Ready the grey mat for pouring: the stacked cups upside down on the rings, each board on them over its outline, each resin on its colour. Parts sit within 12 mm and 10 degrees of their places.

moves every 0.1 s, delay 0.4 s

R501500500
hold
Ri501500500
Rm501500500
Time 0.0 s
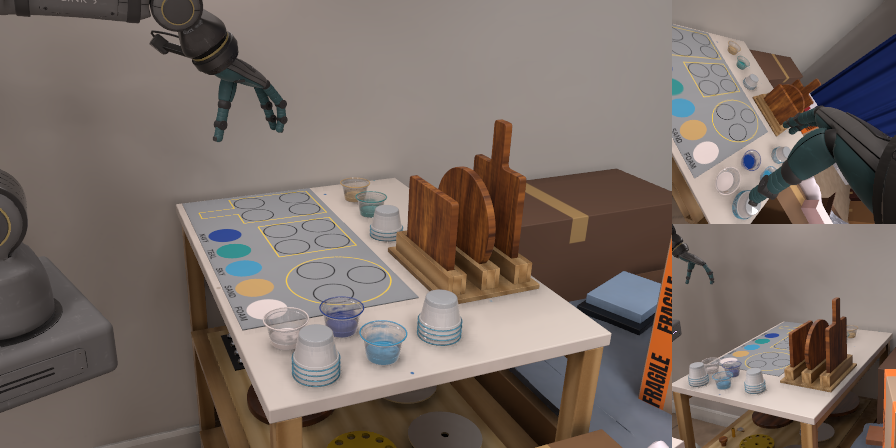C523 R469567499500600500578500563081t513490603i520589604m505590605e377520454

Ri502500500m502500500
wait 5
B502503497
B508510491
B517520482
B526530473
B533538466
B538543461
B542547457
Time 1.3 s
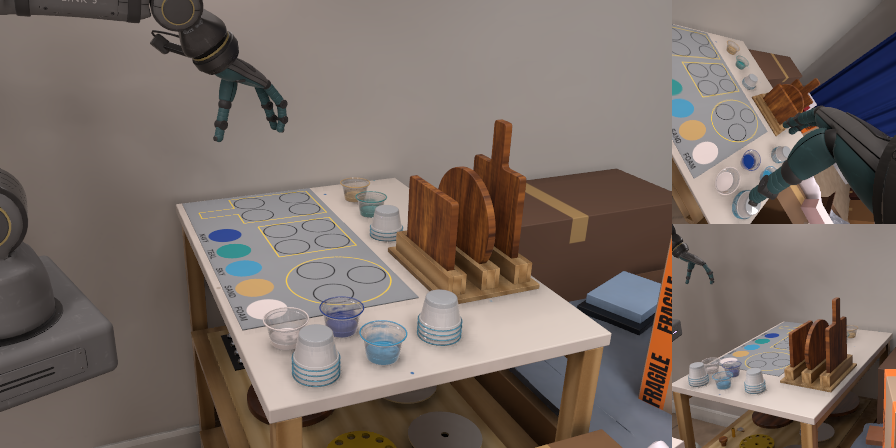C523 R470567499500600500579500562081t513490603i520589604m505590605e377520456

B544548455
B543548455
B540545458
B535540463
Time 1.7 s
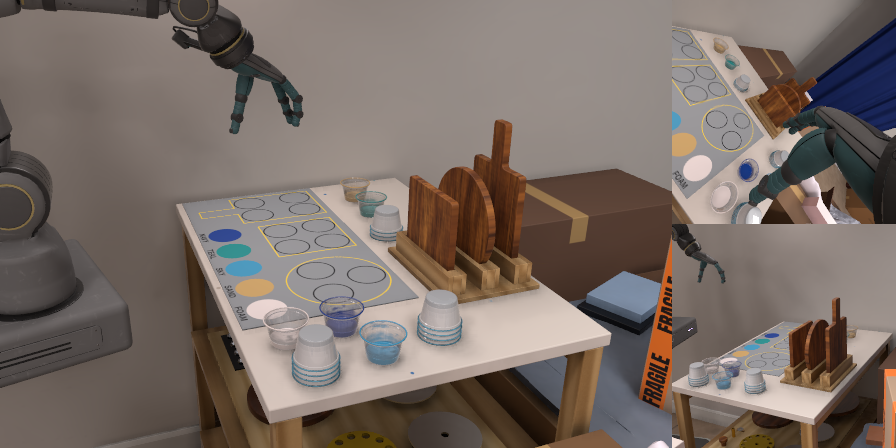C523 R474567508500600500583500556081t513490603i520589604m505590605e379520475

B529533469
B522525477
B513515486
hold
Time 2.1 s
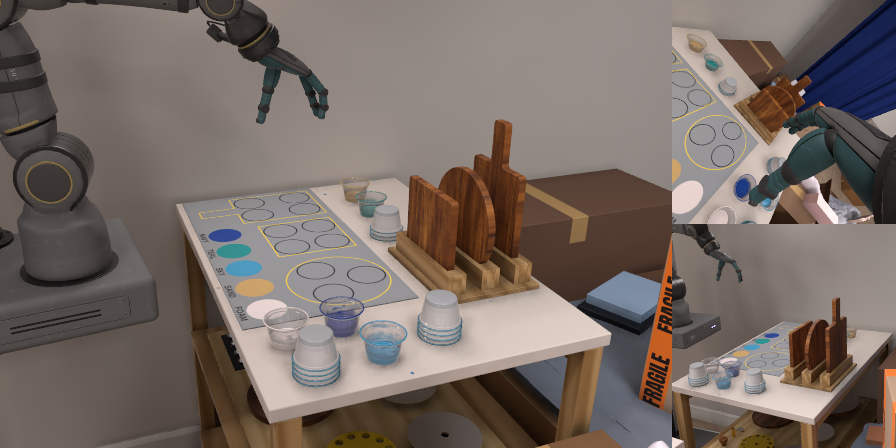C523 R484567524500600500590500543081t513490603i520589604m505590605e384520501

hold
hold
hold
hold
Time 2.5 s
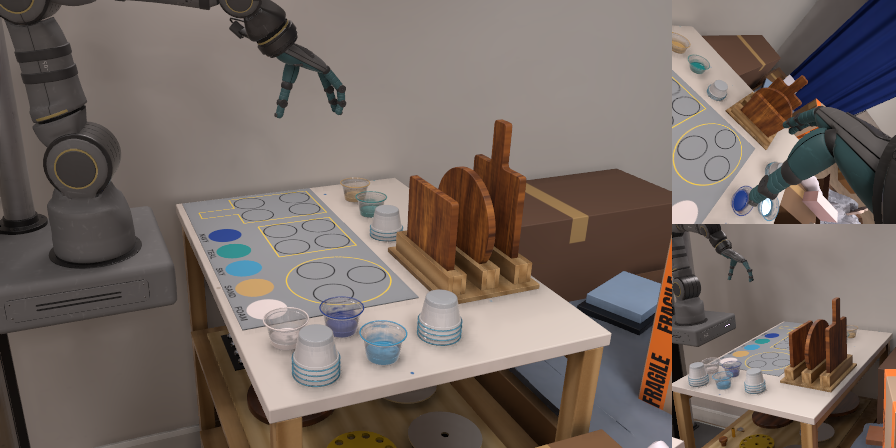C523 R490567531500600500593500536081t513490603i520589604m505590605e389520516

hold
R502509489501499500500t500501500i500497501m500499500
R503518477502497501500t500504501i500492501m500495500
R504531462504496502500t500504501i500493501
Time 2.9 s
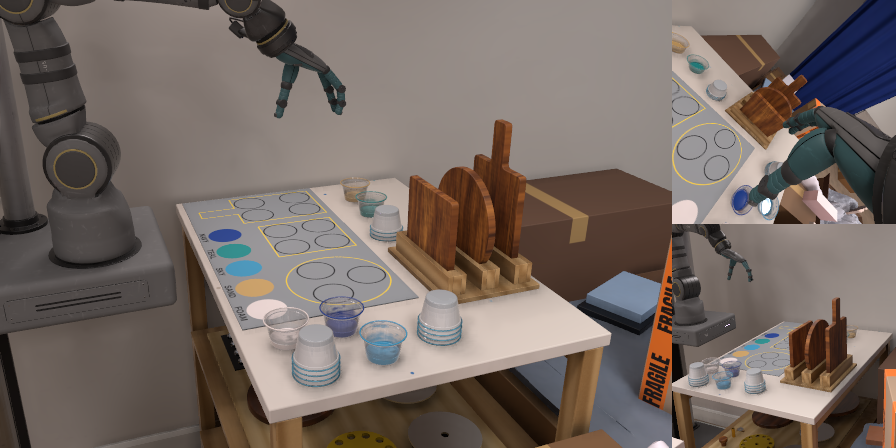C523 R490567530500600500593500536081t513490603i520589604m505590605e389520515

R505541451504495502500t500508501i500495500m500495500
R506548445505494502500i500498500m500495500
R506552443505494502500i500498500m500495500
R505554443505494502500t500504500i500497500m500498500
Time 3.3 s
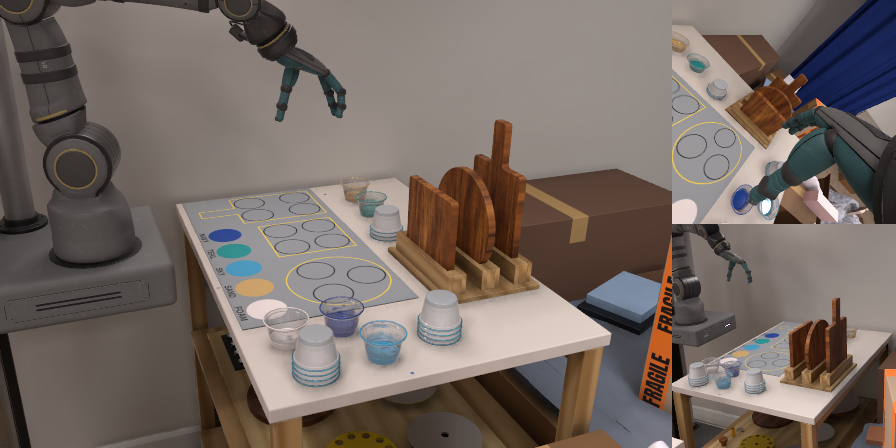C523 R490569528500600501593500537081t513491604i520586605m505588605e389520515

R505555444504494502500t500513501i500493501m500494500
R505556445504495502500t500499500i501500500m500499500
R504557446504495502500t500497500i500502500
R504559447503495502500
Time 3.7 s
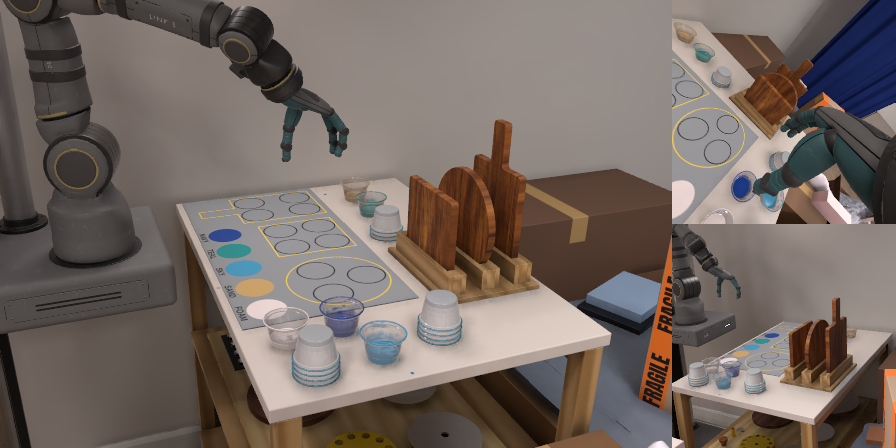C523 R492582513497600506590500543070t513499605i520580605m505582605e397519514

R504560449503495502500
R503561450503495502500
R503560452503495502500
R502555458503496501500
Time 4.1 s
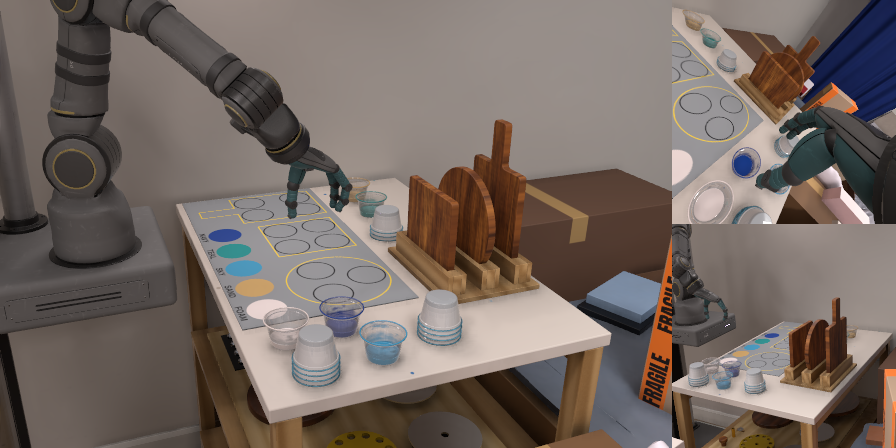C523 R493599496494599511588500548064t513502605i520578606m505579605e415521514

R502546466503496501500
R501531478
R500517488
hold
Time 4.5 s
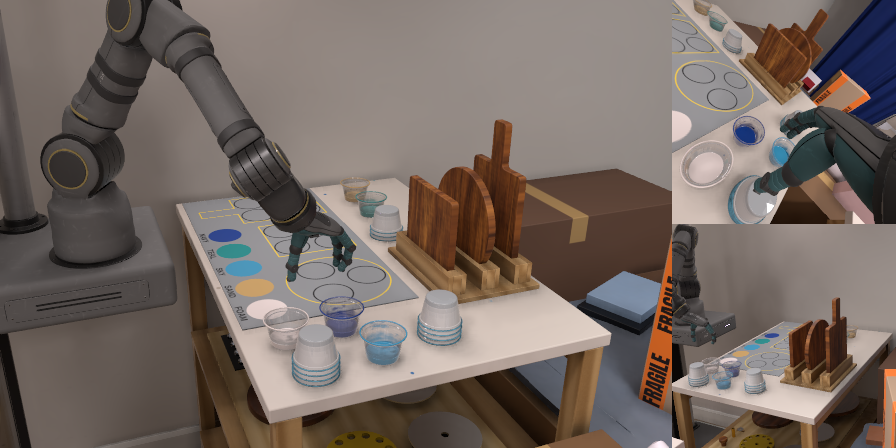C523 R494618481490599514585501553068t513499605i520579606m505580605e435530507

hold
hold
hold
R500509501
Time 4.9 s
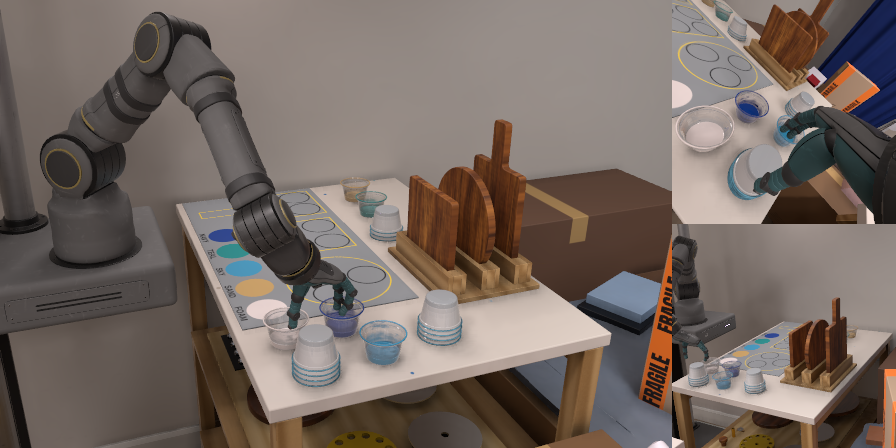C523 R495629472489598517583500556068t513499605i520579606m505580605e444539500

R499519502
R499528502
R499530502
R500523501
hold
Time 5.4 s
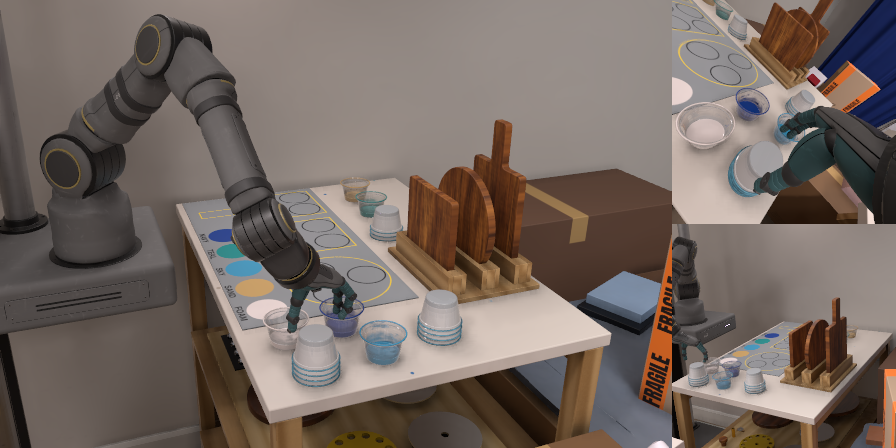C523 R495630472489598517583500556068t513499605i520579606m505580605e444539499

hold
hold
hold
hold
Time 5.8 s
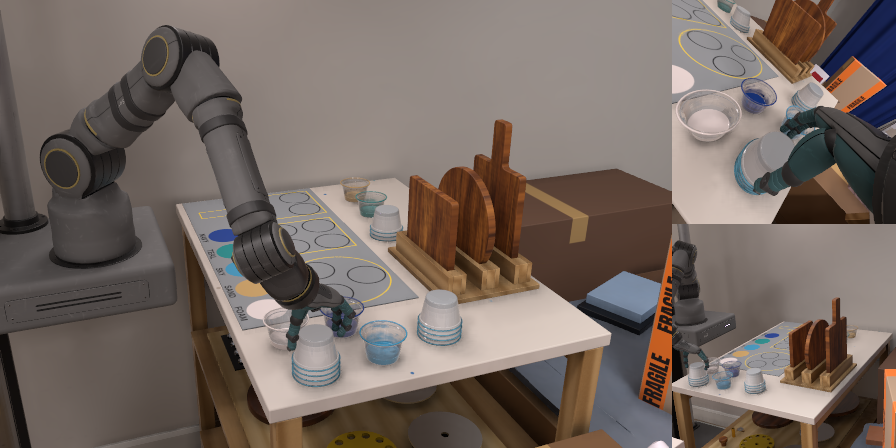C523 R494639472489598517583500556068t513499605i520579606m505580605e447543497

Rt500503500i500496500m500494500
Rt500509500i500490500m500489500
Rt500510500i500489500m500489500
Rt500509500i500496500m500495500
Rt500498500i500501500m500499500
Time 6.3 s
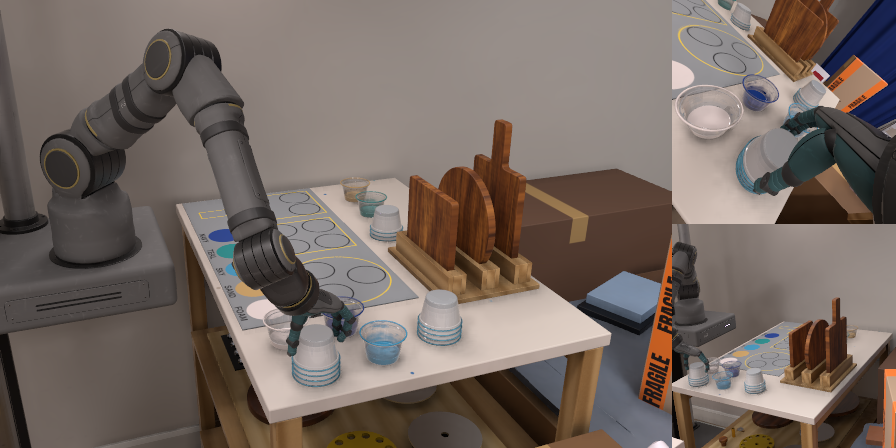C523 R495640472489598517583500556068t513499605i520579606m505580605e448544497

Rt500502500i500500499m500498500
Rt500506500i500497500m500496499
R500500500
R500493500t500508500i500497500m500495499
R500480500i500497500
R500466504
R498455512500498500500i500497500
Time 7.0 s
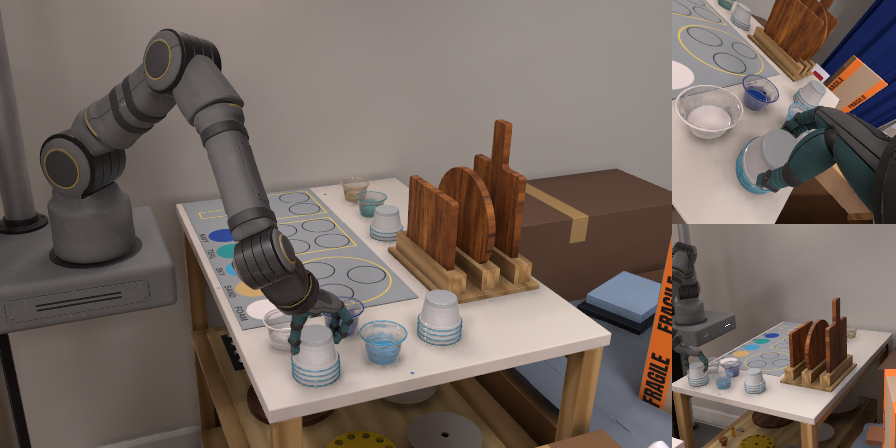C523 R495640472489598517583500556054t513505605i520571605m505571605e448544497

R496456528500495500500
R492467545500492500500
R490480561500489500500
R488489570500487501500
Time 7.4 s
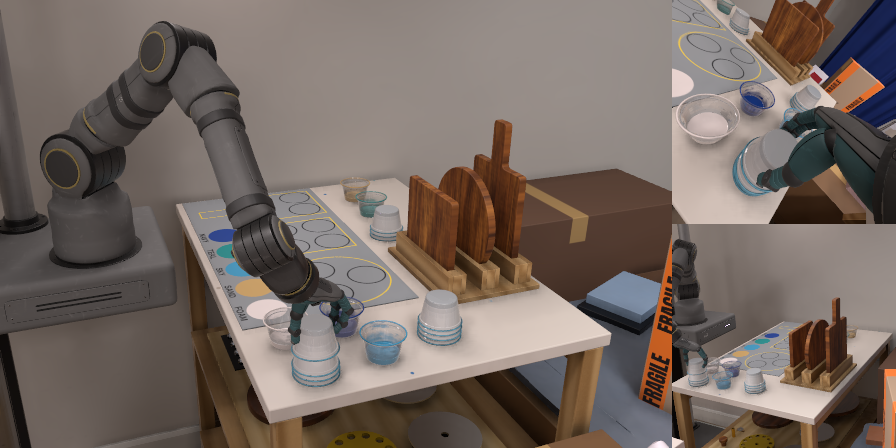C523 R494634473489598516583500556053t513505605i520571605m505571605e446541498

R487494573500486501500
R486496574500486501500
R485497574501486500500
R485498574501486500500
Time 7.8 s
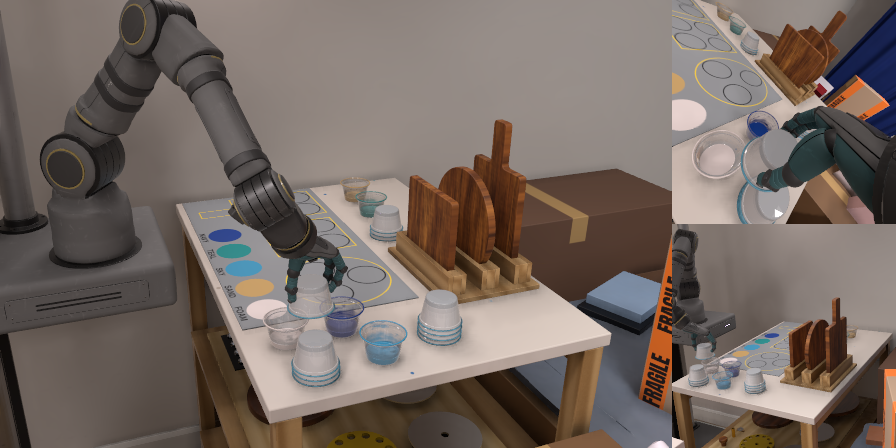C523 R492624486488598515578500562053t513505605i520571605m505571605e438532505

R485498574501486500500
R485499574500486500500
R484499574500487500500
R484500574500487500500
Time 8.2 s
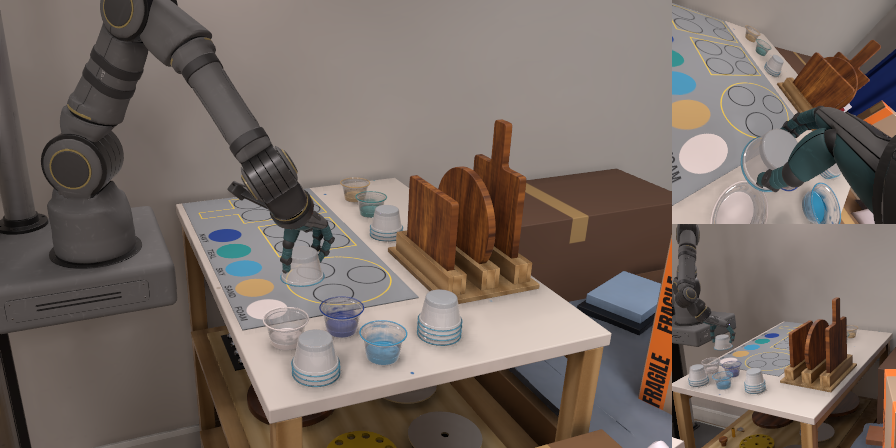C523 R488623509486598513568500573053t513505605i520571605m505571605e430526512

R483500574501487500500
R483501573501486501500
R483501573501486500500
R482502573500486500500
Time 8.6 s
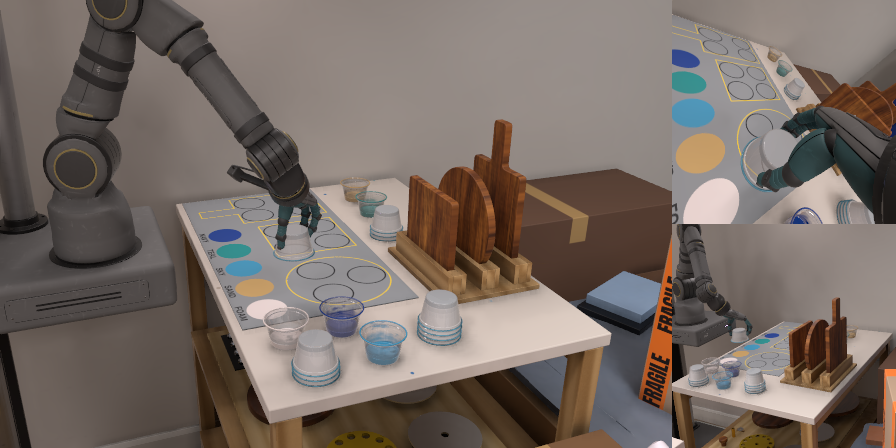C523 R483623529484598511558500581053t513505605i520571605m505571605e424523517

R482502574500487500500
R481503573500487500500
R481503573501487500500
R481504573501487500500e509508525
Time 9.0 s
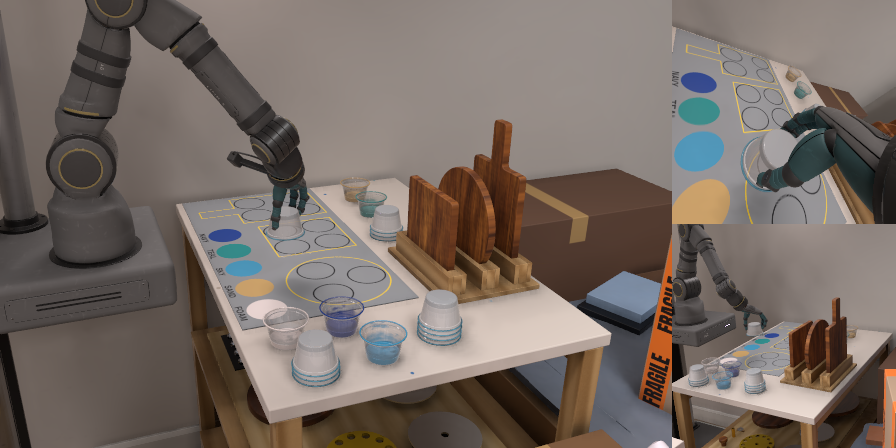C523 R477623554482598508544500590053t513505605i520571605m505571605e421522521

R481504573501487500500e510510528
R480505573501486500500
R480506572501486500500
R479506572501487500500
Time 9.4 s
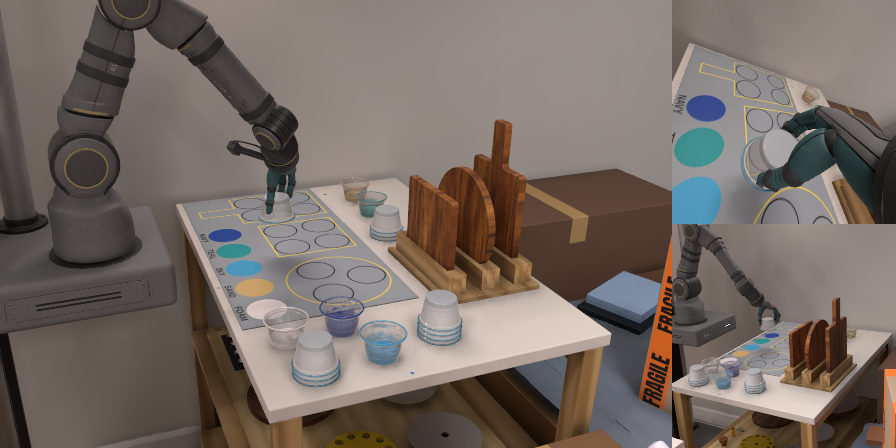C523 R472624574481598506533501595053t513505605i520571605m505571605e423523527

R479507572501487500500
R479507572500487500500
R479511569501487500500
R480519564501488500500
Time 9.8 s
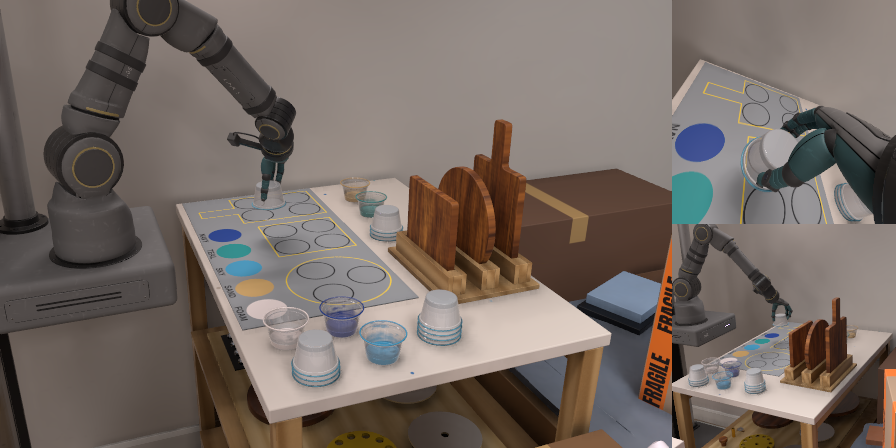C523 R465626599480598503517500599053t513505605i520571605m505571605e426527535

R484530551501491500500
R490542533
R495545517
R499540506
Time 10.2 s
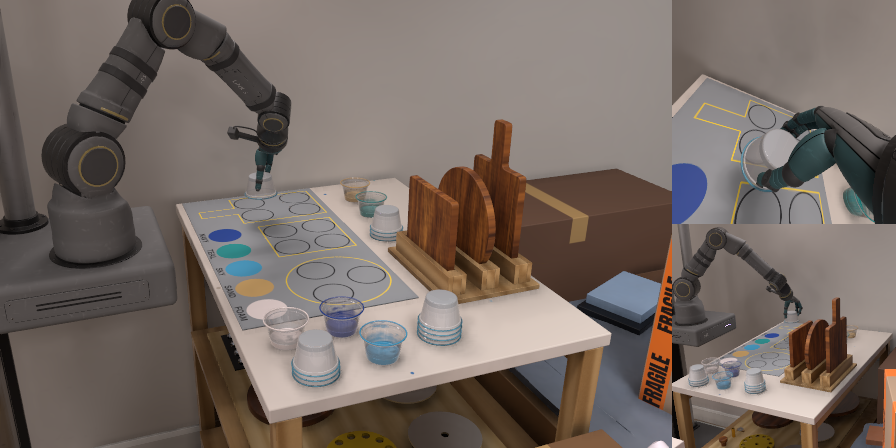C523 R458629621480598500503501600053t513505605i520571605m505571605e430533546

R500528501
hold
hold
hold
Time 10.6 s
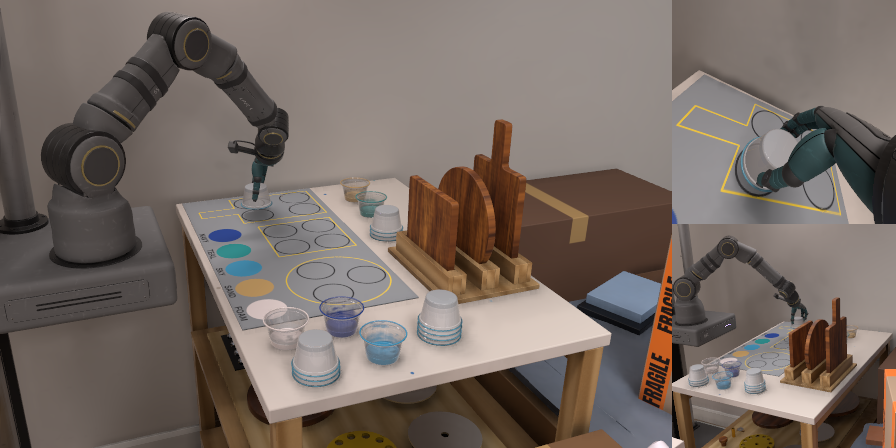C523 R455641632480598499496500600053t513505605i520571605m505571605e434543556

hold
hold
Rt501508500i499497500
R501500499500499500500e497500503
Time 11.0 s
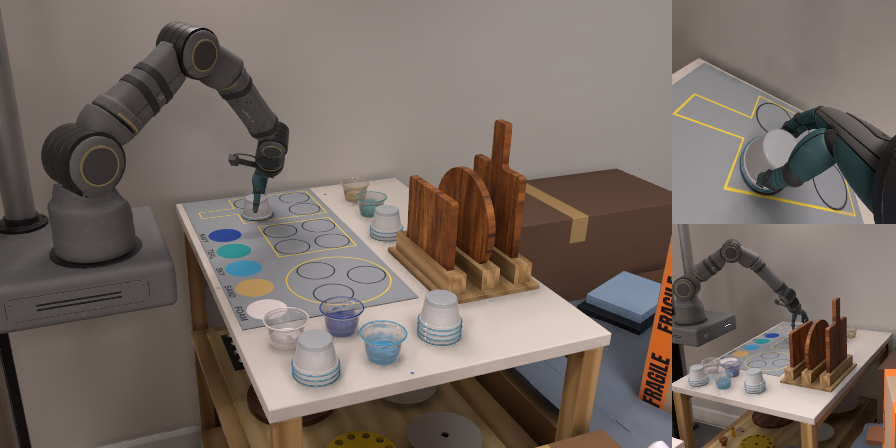C523 R455646632480598499497500600053t513505605i520571605m505571605e437547557

R501499498
hold
hold
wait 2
Rt500506500m500496500
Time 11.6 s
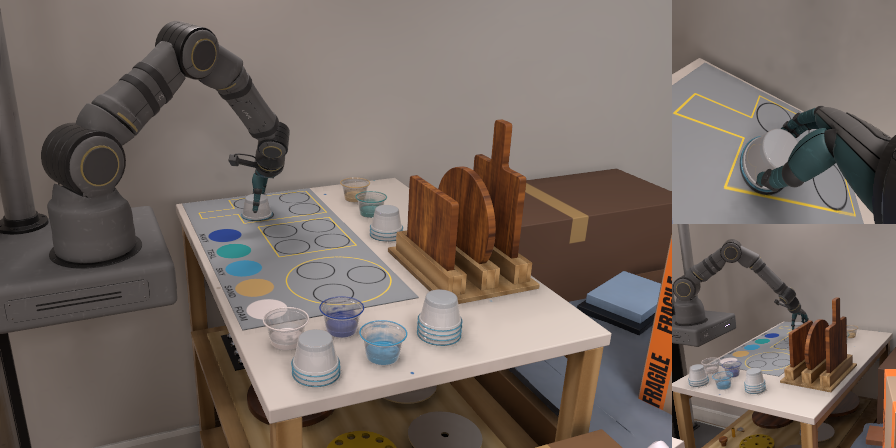C523 R455646632480598499496500600053t513505605i520571605m505571605e437547558

Rt500502500i500499500m500499500
R500498499t500499500i500501500m500501500
R500497499t500499500i500502500m500502500
Rt500498500i500502500m500502500
R501495499t500498500i500503500m500503500
R501486499t500495500i500507500m500506500
R502474495t500496500m500506500
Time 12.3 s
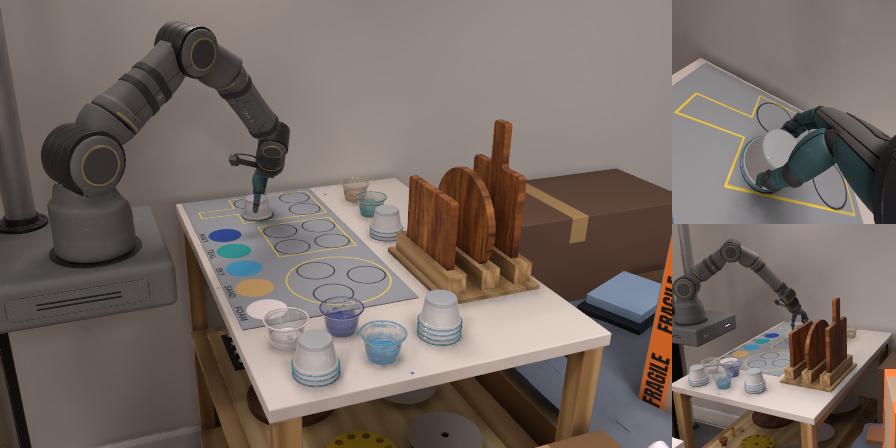C523 R455646631480598499496500600055t513504605i520572605m505572605e436547558

R504467480500501499500m500505500
R509466462500502499500t499499500
R513473444500504499500
R516481432500504499500
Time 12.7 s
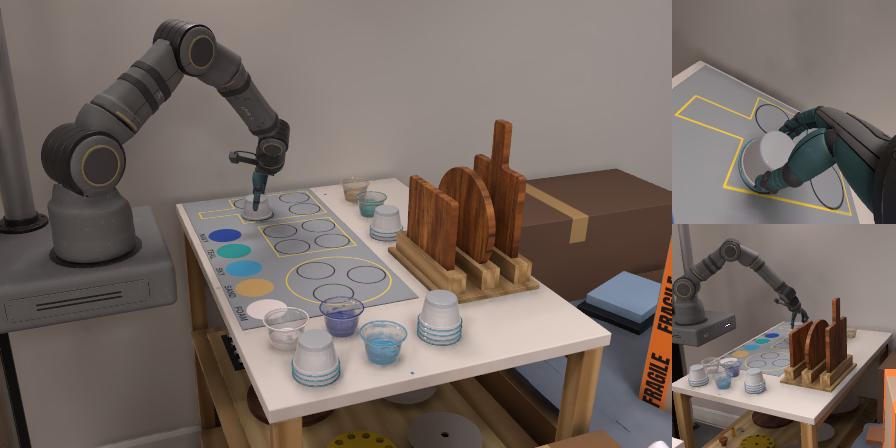C523 R455644631480598499496500600063t513501605i520577606m505576605e436546558

R517488426500504498500
R517492423500504498500
R518494422499504498500
R518495422499504498500
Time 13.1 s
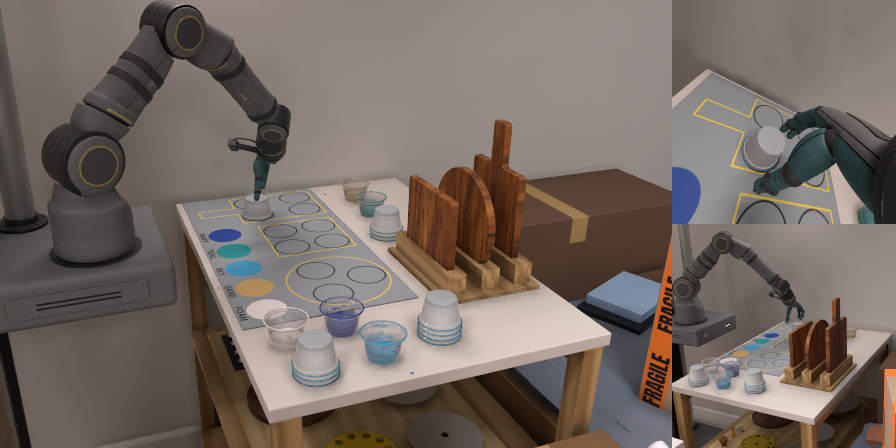C523 R458634620481598500498500600068t513499605i520579605m505580605e433538550

R518495422499504498500
R518496422499504498500
R518496422500504499500e493492478
R518497422500504499500
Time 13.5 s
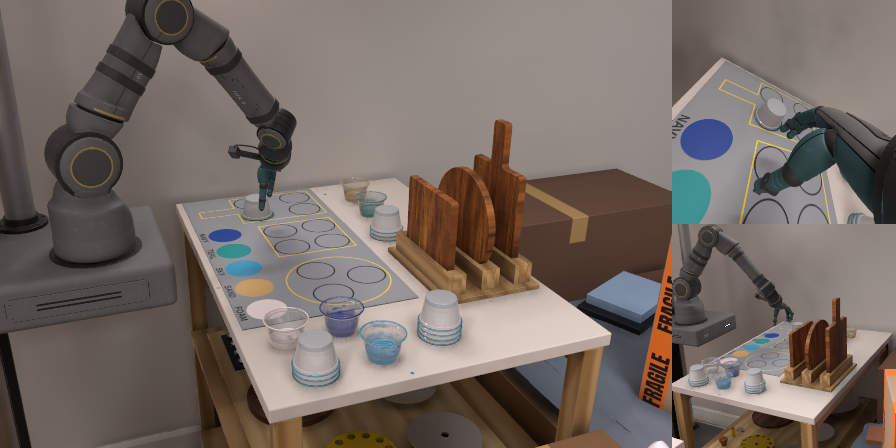C523 R463631597484599501503499600068t513499605i520579605m505580605e431530538

R518497422499504499500
R518498422499504498500
R518498422499504498500
R518499422499504498500
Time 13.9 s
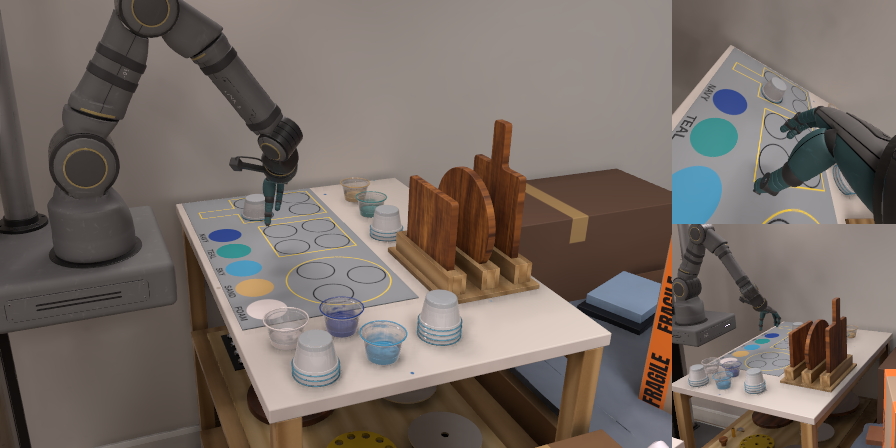C523 R469630573486599502507499600068t513499605i520579605m505580605e429526529

R519499422499504498500
R519500422499504498500
R519501422499505498500
R519501422499505498500
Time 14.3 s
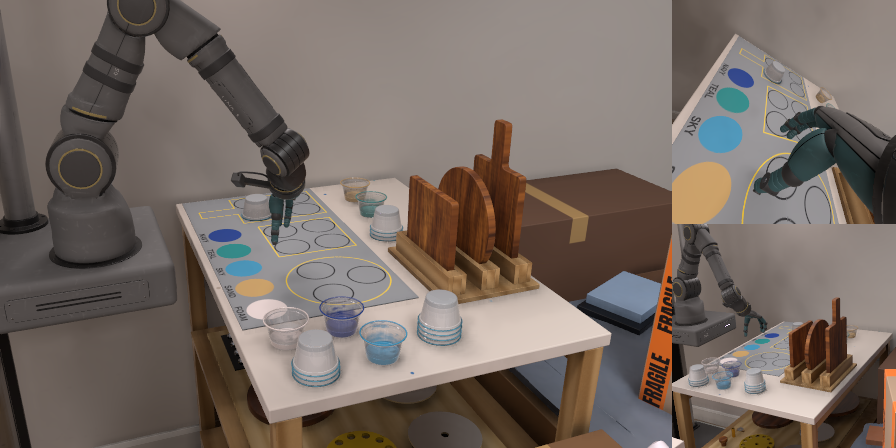C523 R475629550488599502512499599068t513499605i520579605m505580605e428525523

R519502422499505498500
R518502423499504498500
R518503423499504498500
R518503423499504498500e524524474
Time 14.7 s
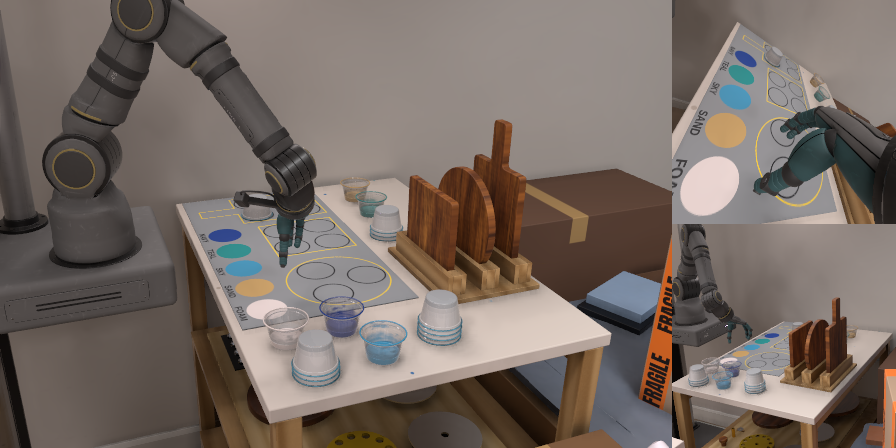C523 R481629529490599502515500599068t513499605i520579605m505580605e432527517

R519504423499504498500
R518504424499505498500
R516504432499504498500
R514503443
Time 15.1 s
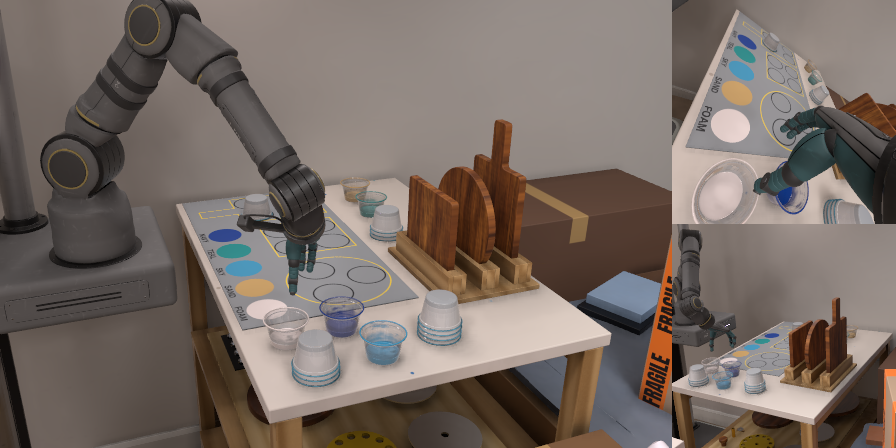C523 R488630502493600502521500598068t513499605i520579605m505580605e439532510

R509502462499502499500
hold
hold
hold
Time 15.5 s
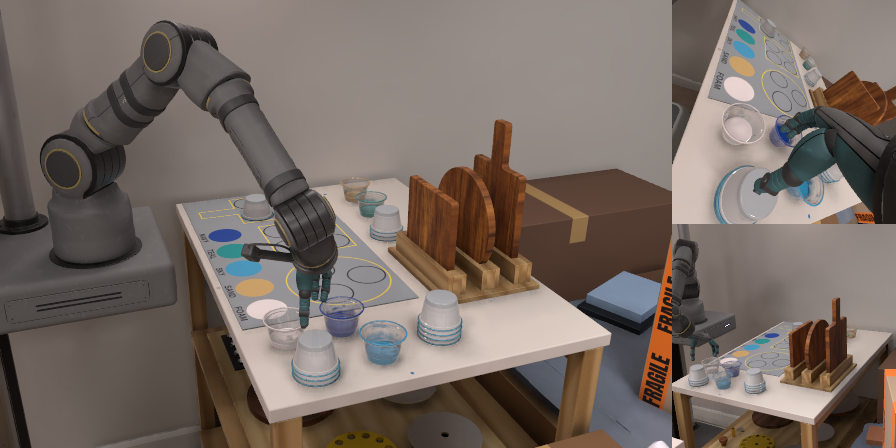C523 R493631479494600502525500597068t513499605i520579605m505580605e446541500

hold
hold
hold
hold
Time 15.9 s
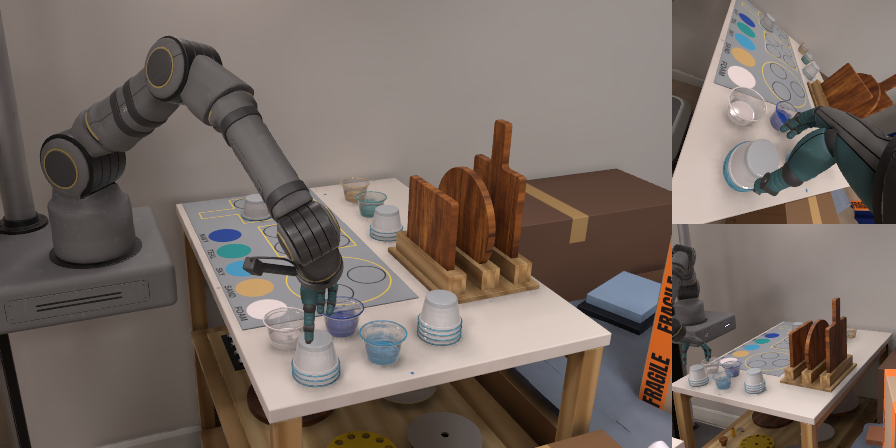C523 R495632472495600501526500596068t513499605i520579605m505580605e448546495

R500500501
hold
hold
R501500501
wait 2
R499510501
R498520501
R498529501
R498531501
R499523501
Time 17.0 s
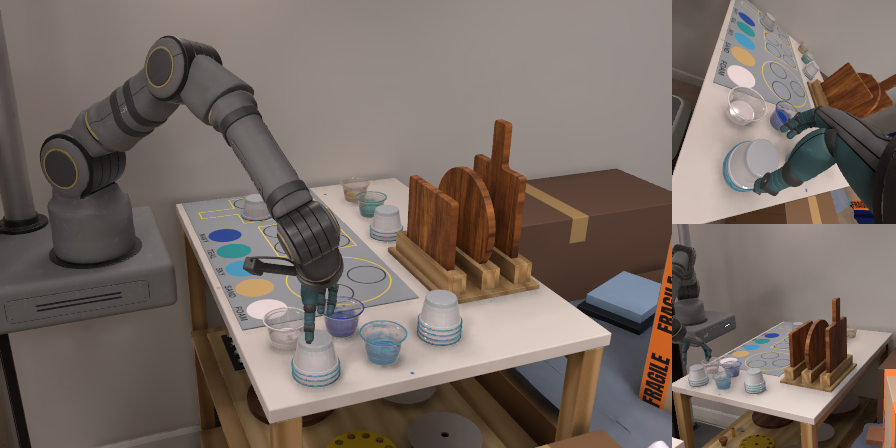C523 R495632472495600501527500596068t513499605i520579605m505580605e448546495

R500514501
hold
hold
hold
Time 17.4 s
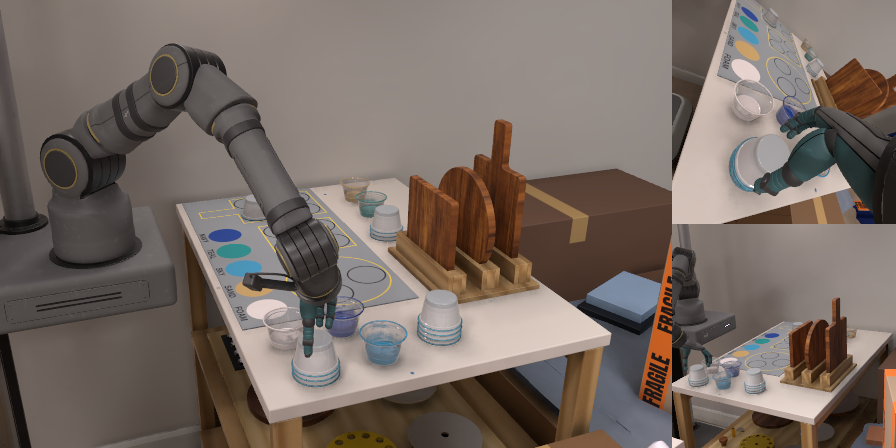C523 R495639473495600501526500596068t513499605i520579605m505580605e450548494

hold
Rt500501500i500498500m500497500
Rt500507500i500492500m500492500
Rt500510500i500489500m500488500
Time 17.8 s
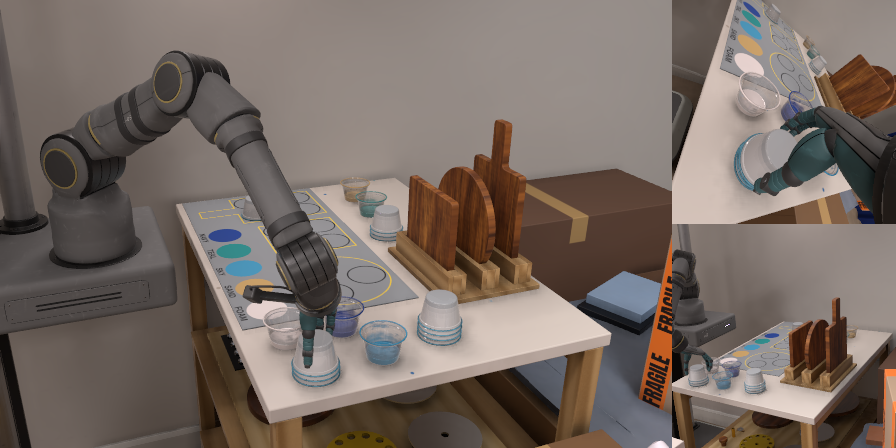C523 R495642473495600501527500596068t513499605i520579605m505580605e451550493

Rt500510500m500495500
Rt500504500m500495500
Rt500501500i500499500m500499500
Rt500505500i500498500m500497499
Rt500507500
R500497500t501508500i500497500m500496499
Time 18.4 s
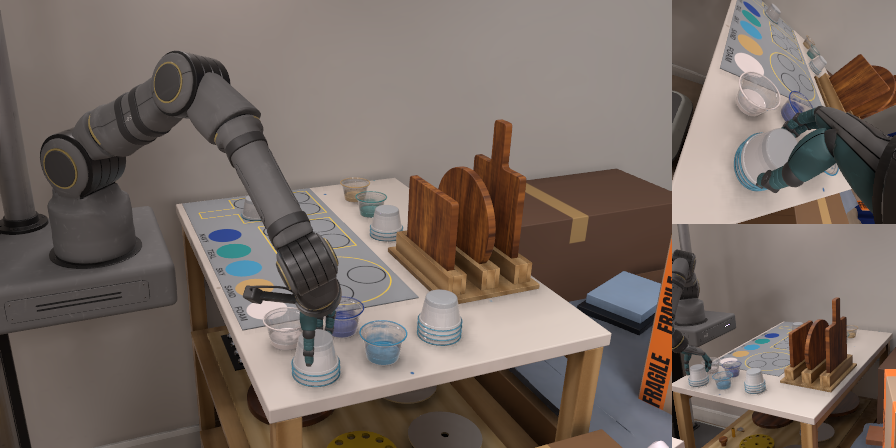C523 R495642473495600501527500596054t513505605i520571605m505572605e451550494

R500486500t501508500i500496500
R500473502
R499460508t500508500e489477514
R498453518500499500500m500496500
R496460536500498500500
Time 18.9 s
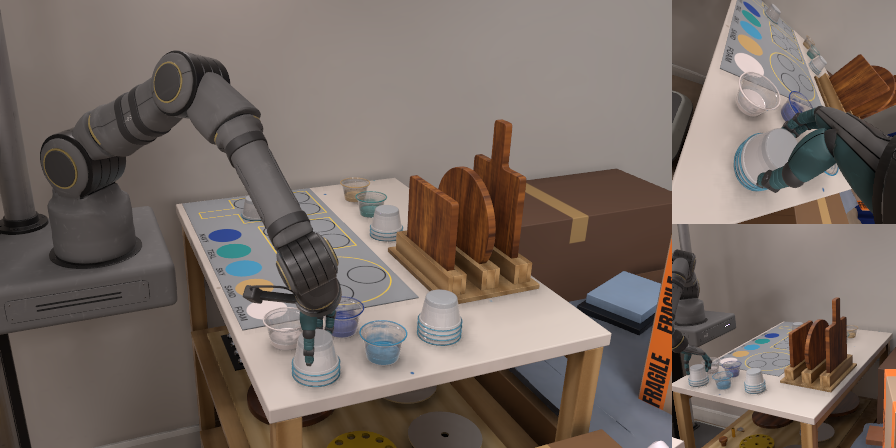C523 R495642473495600501527500596053t513505605i520571605m505571605e451550494

R495472553501496500500
R493483566501495500500
R493490572501495500500
R492493574500495500500
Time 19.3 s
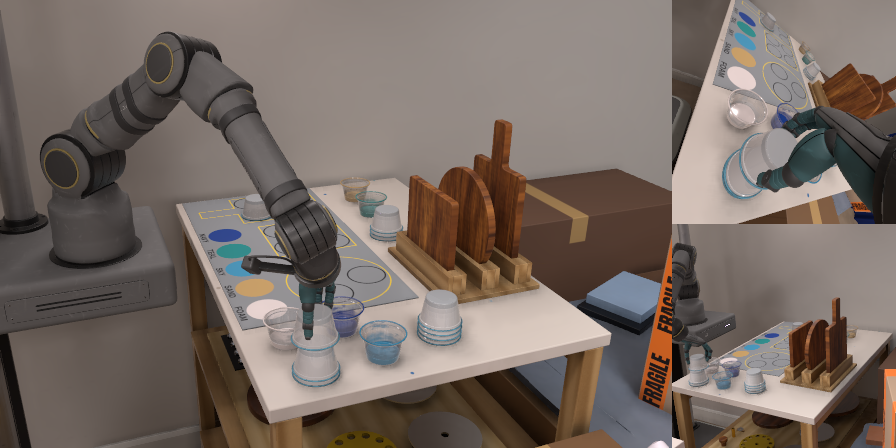C523 R494631476495600501526500597053t513505605i520571606m505571605e448544497

R491495575500495501500
R491496575500495501500
R491498575500495500500
R490499574501495500500
